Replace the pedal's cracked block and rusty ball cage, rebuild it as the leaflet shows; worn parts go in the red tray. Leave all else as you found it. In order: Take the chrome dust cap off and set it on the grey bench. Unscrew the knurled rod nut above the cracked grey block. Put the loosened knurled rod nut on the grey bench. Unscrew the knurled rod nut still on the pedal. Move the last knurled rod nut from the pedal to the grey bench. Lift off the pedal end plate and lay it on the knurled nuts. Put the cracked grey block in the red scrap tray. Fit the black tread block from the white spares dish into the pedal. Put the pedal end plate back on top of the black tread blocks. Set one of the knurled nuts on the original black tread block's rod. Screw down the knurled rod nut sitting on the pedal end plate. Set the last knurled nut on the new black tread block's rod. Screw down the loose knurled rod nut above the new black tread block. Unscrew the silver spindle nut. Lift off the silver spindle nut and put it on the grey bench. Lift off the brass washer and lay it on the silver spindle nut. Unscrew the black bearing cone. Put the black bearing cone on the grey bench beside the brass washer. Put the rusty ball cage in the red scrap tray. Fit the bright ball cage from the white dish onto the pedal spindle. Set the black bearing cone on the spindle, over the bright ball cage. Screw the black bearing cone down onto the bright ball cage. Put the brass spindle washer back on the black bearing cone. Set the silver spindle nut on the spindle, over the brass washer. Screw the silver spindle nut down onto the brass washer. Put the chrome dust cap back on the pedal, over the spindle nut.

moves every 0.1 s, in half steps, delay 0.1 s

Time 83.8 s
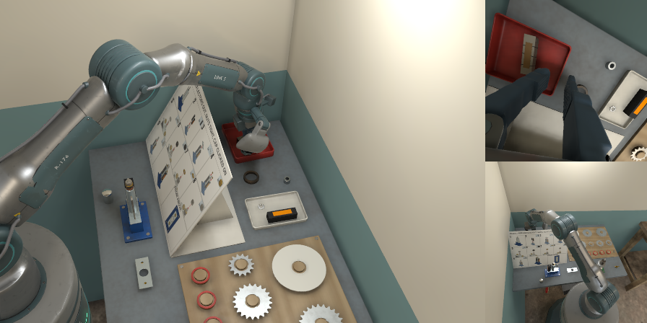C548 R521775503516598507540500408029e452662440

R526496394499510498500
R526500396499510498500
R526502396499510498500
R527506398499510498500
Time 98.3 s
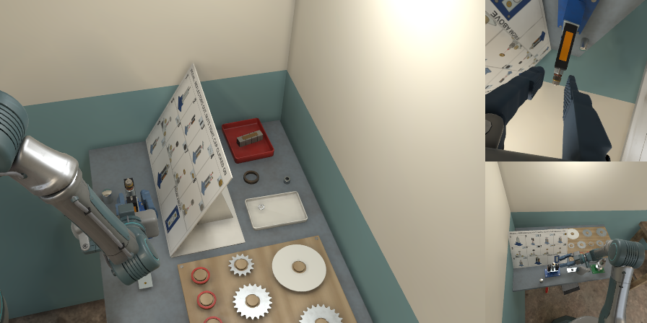C548 R441753440474544586404499471038e410646383

R511552442424496484500
R511564440424498484500
R513568440424496484500
R513572441426496485500
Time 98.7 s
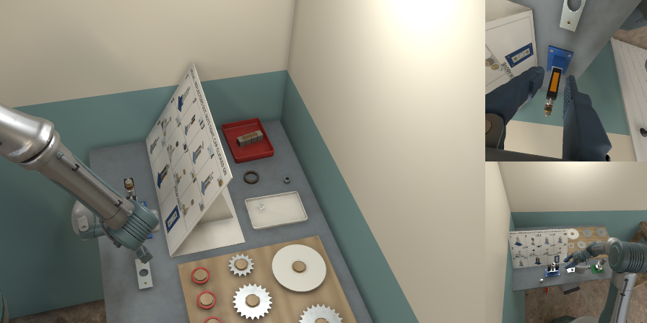C548 R444765428479583552404494472038e400637388

R513570446431496486500
R511568453441498487500
R507564460450498488500
R504556472464498492500
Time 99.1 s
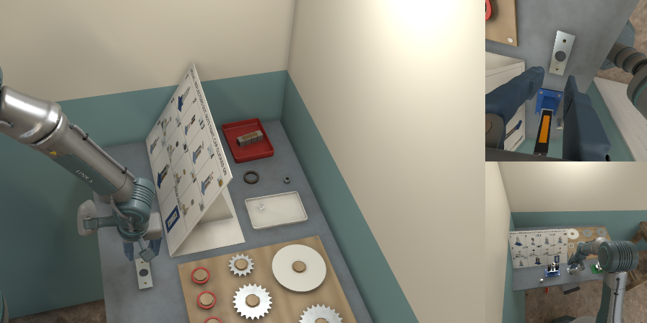C548 R447779418487599512404491474038e400638397

R501544483477498494500
R499524490
hold
hold
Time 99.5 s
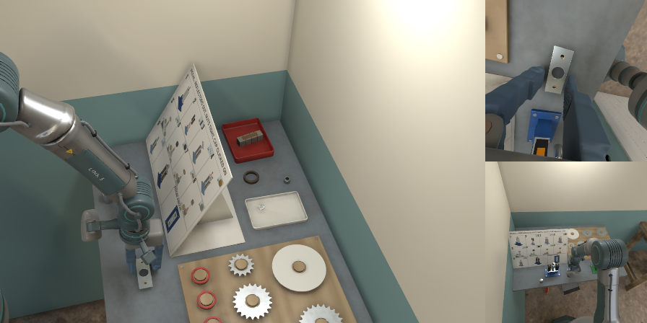C548 R448787415490600498404490474038e404643402

hold
R500504492498500501500
R499510484
R501514483
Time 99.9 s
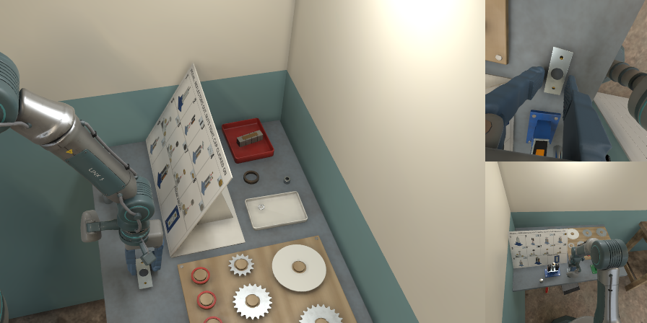C548 R448788413490599497404490475038e405643402

R501512489
R501510496
R501506498
R499502498
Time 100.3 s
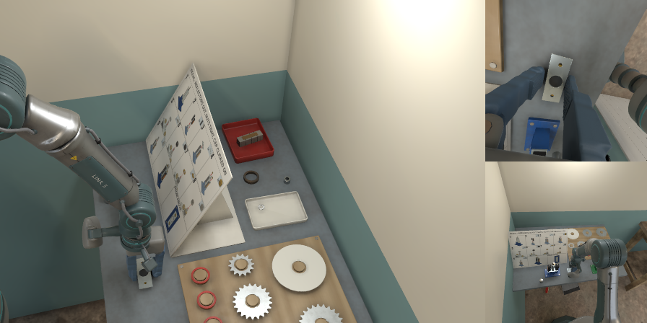C548 R448790412490599497404490474038e407645402

R499500498
R498498499500498500488
hold
R498498499500500500500
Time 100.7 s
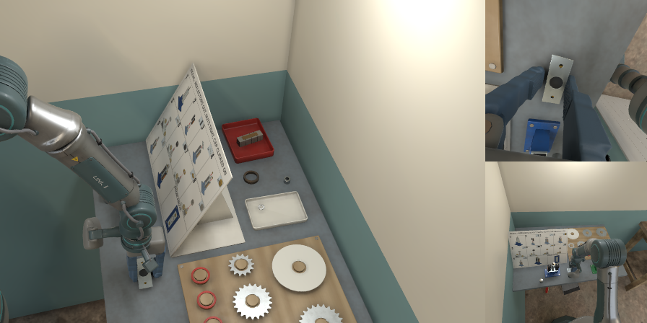C548 R449791412490599497404489474038e407645402

hold
hold
hold
R498496499500500500493
R498494499500500500504
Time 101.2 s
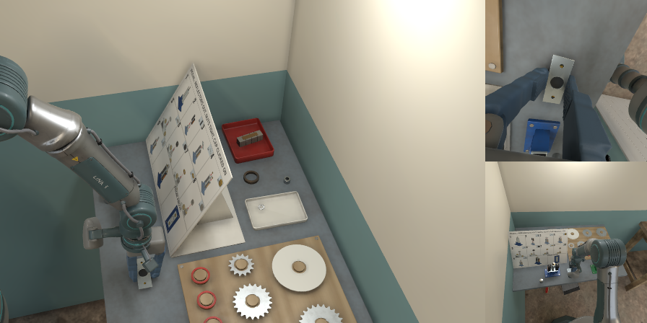C548 R449791412490599497404489474031e407645402

R499490498
R499486498
R498482499
R498476501
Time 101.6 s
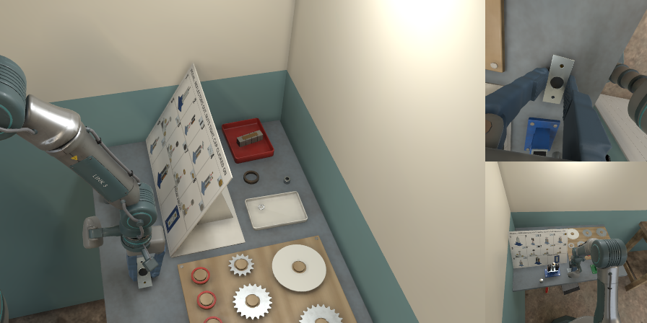C548 R449789412490599497404489474031e407645402

R496454507
R493430519
R488410535
R484404549
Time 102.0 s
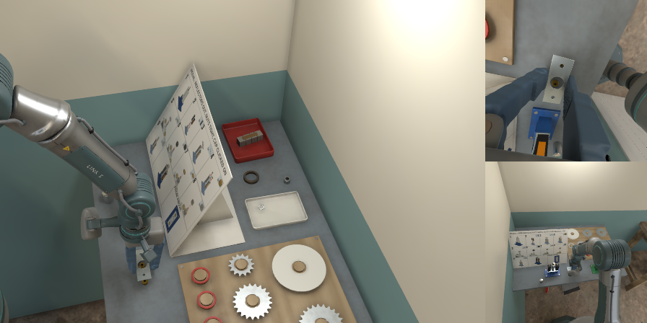C548 R448779415490599497404490474031e398637402

R482402558
R481406562
R481410569
R481412573
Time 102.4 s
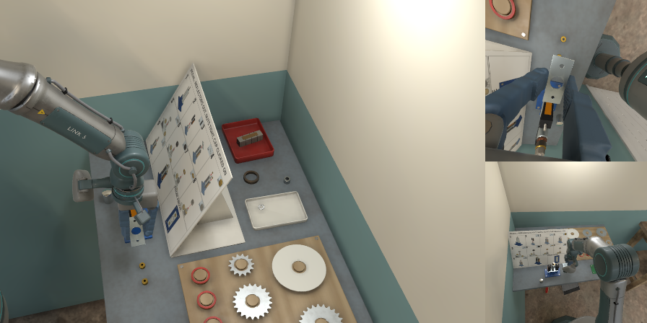C548 R445762425490599496404490474031e388630404

R475418577
R476430579
R477460576502498501500
R479490569
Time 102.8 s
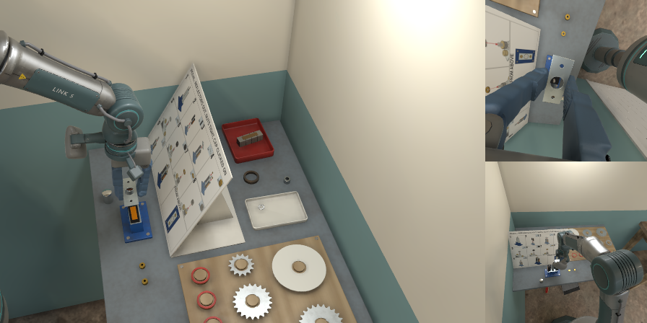C548 R441745441490599496404490474031e379626407

R486520544
R491534519500500500500
R497532503
R498522499
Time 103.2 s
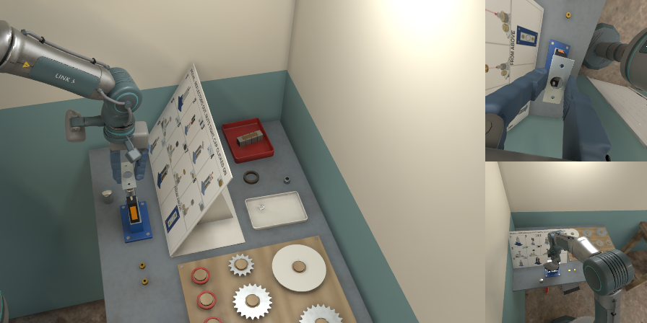C548 R438749451490599496404489473031e381628413

hold
hold
hold
hold
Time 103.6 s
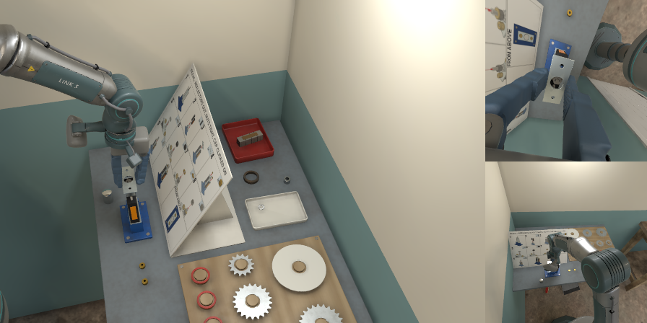C548 R438751451490599497404489473031e381629413

R497498497
hold
R497502497
R498506499
R498512499
R498518499
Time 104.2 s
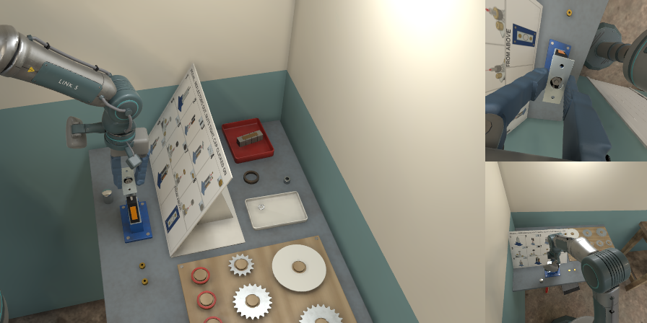C548 R438752451490599496404489473031e381629413

R498520499
R498520499
R498514499
R497510497
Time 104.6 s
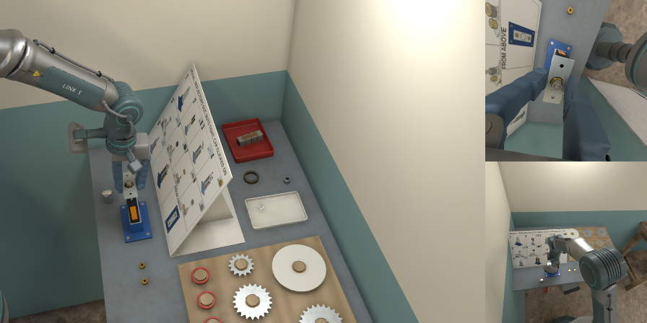C548 R438757451490599496404489473031e384631415

R497506497
R498506499
R498506499
R498506499
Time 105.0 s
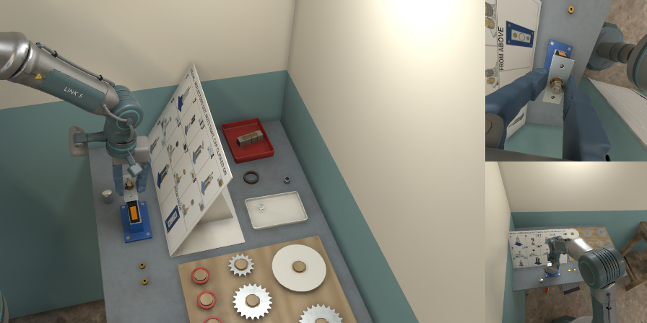C548 R438758451490599497404489473031e384631415

R498506499
R498508499502498499510
R498504499502498499508
R498502499500500500500
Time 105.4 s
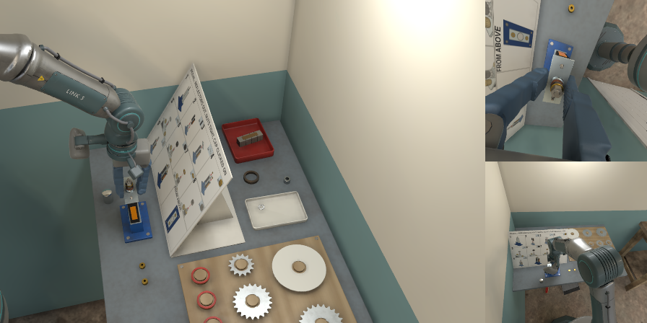C548 R438760451490599497404489472034e385632416

hold
R498496499
R495488497
R495482497
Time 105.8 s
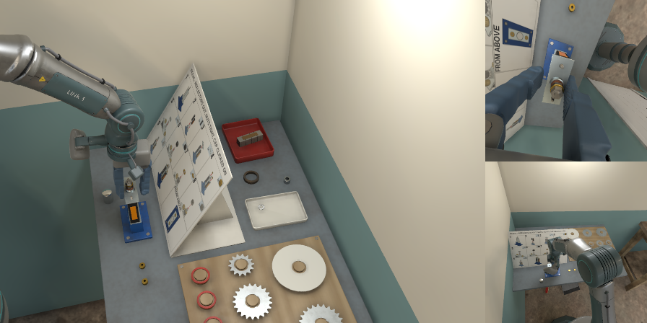C548 R438761451490599497404489473039e386632416

hold
R498492499
hold
hold
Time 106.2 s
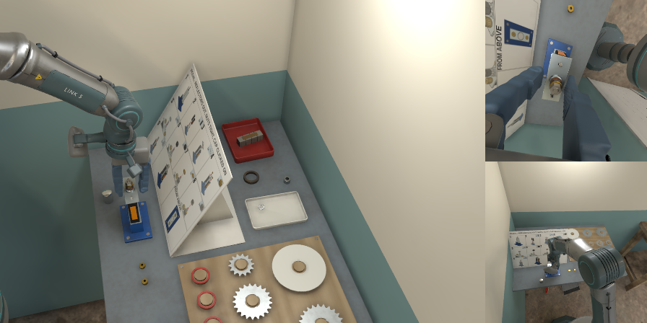C548 R437758451490599497404489473039e384631415

R497486497
R495472497
R495452497
R499438496500500500479
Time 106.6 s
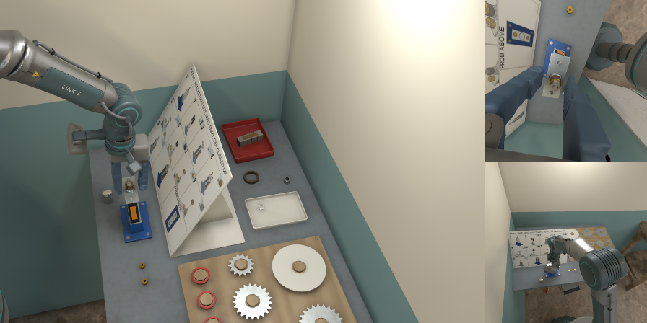C548 R437754451490599497404489473039e382629414

R505440482501500504500
R513454460502500508500
R520490437504500513500
R526524421505502517500
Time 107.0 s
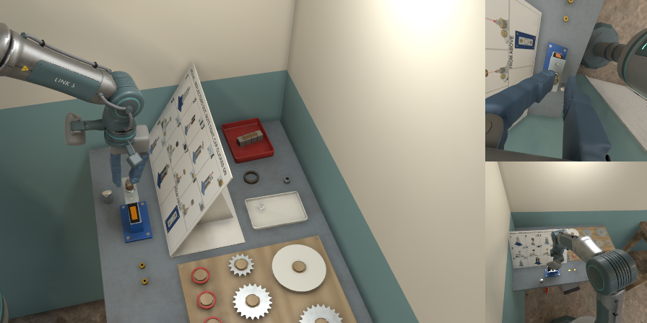C548 R439745446486599498405486472018e380627410

R526554421504502520500
R524568428503500516500
R519578438504500513500
R515582445503500510500
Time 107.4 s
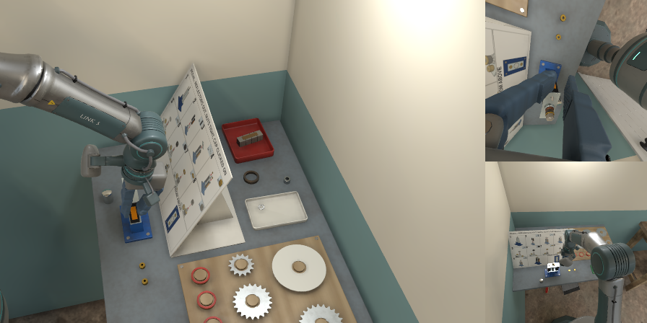C548 R445757431474597501407475472018e391633405

R512588457502500508500
R507588469500500506500
R504582478
R502572485501500502500
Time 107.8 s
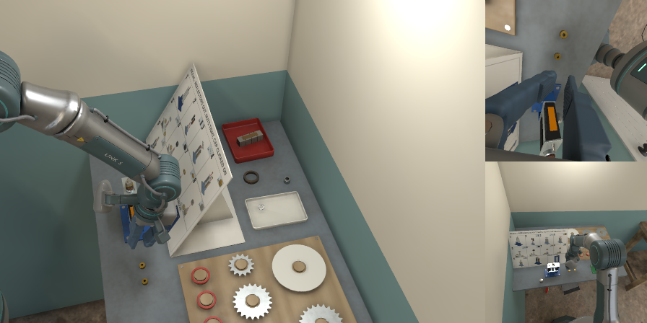C548 R448777423467594503409469472018e407646404

R501556491
R500542494
R498522499
hold
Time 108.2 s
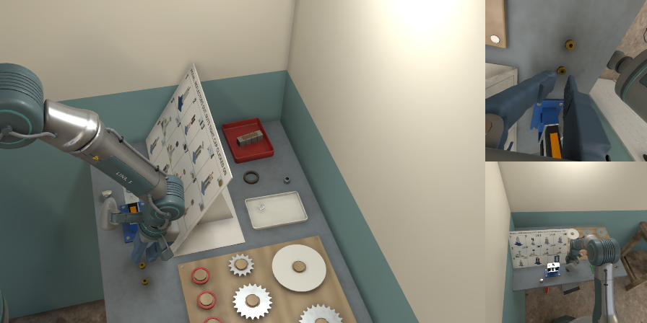C548 R448786422467594503409469472018e412651404

hold
hold
R499504496
R498508494
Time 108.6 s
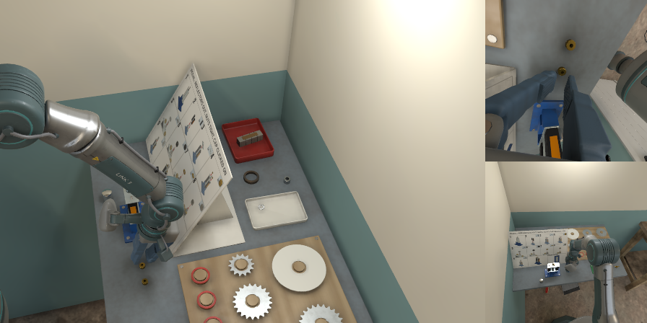C548 R448787422467594503409469472018e412652404

R498512492
R498512494
R499512496
R501510498
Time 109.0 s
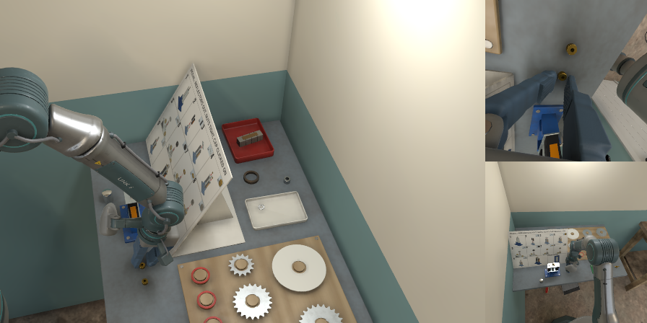C548 R448790421467594503409469472018e413653404

hold
hold
R498502499500500500494
hold
hold
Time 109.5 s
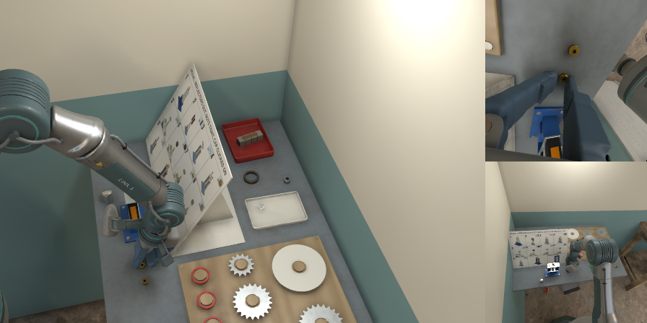C548 R448790421467594503409469472017e414654404

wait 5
R498498499
R498496499
R498492499
R498486499
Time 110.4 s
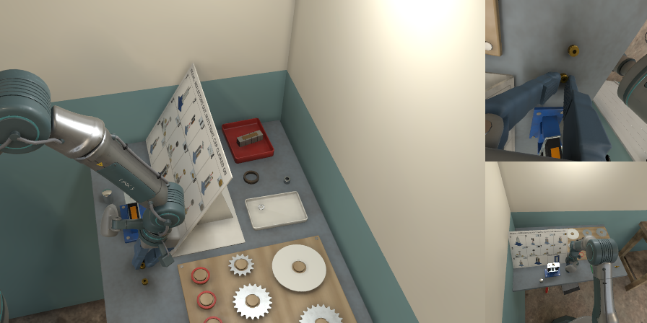C548 R448790421467594503409469472012e414654404

R498482499
R498480499
R498486499
hold
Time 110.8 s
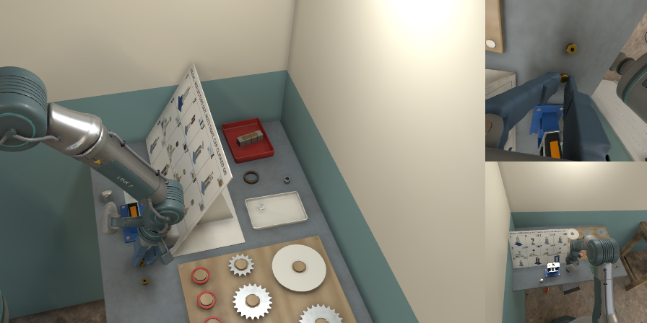C548 R448787421467594503409469472012e413652404

hold
R497466503
R497432509
R492404521
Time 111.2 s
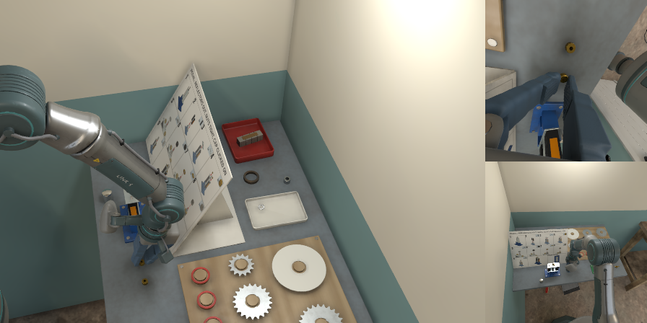C548 R448783422467594503409469472011e409648403

R487398533
R487396546
R487398552500502500500
R485404559
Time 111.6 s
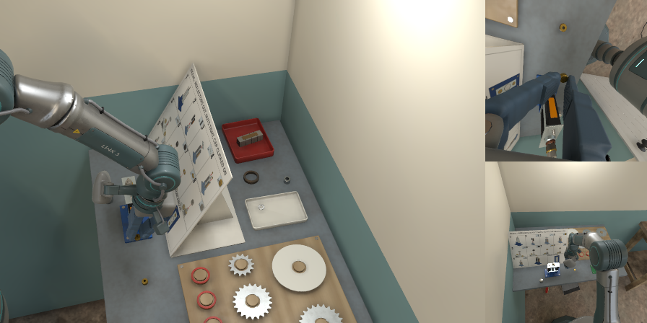C548 R446763429468595503409470472012e398638405

R480408565
R478416572
R476424579
R475448587
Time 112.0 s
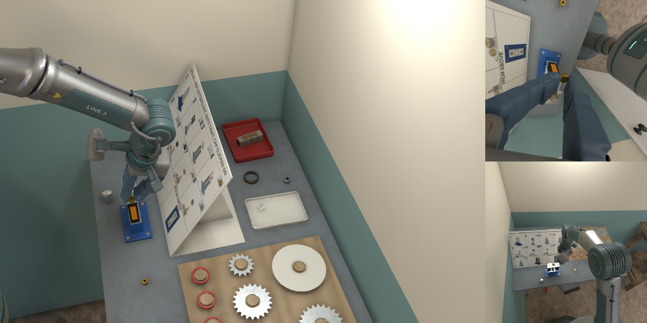C548 R443747441468595503409470473012e391633408

R475476587
R479518569
R486548542
R491558517
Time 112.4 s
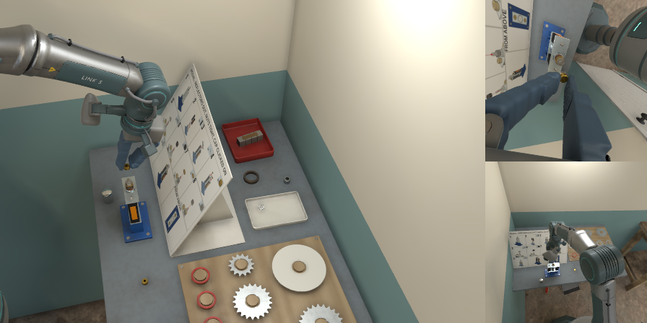C548 R438742458468595503409470473012e388633415

R495548506
R498534501
R498522499
R498510499
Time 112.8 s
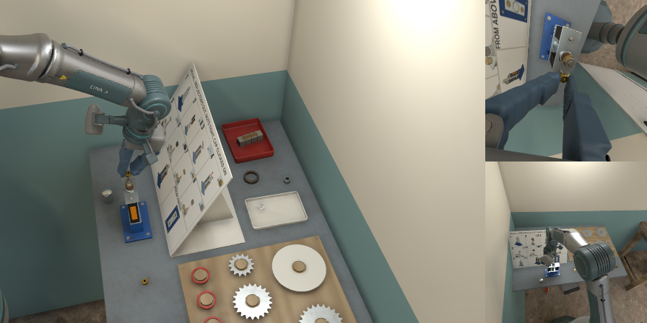C548 R438752461467594503409469473011e392638418

hold
hold
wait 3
R495498497
R495500497
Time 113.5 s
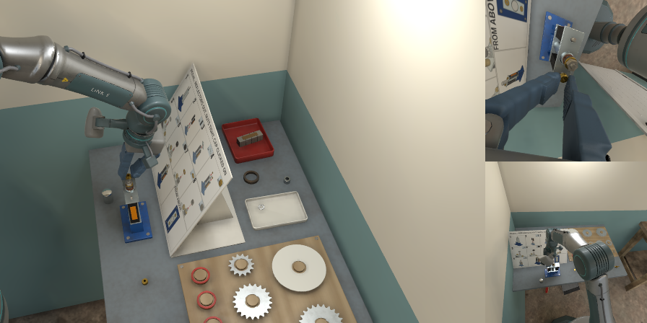C548 R437754461467594503409469473012e392638419

R498502499
R499502498
R498502499
R498504499
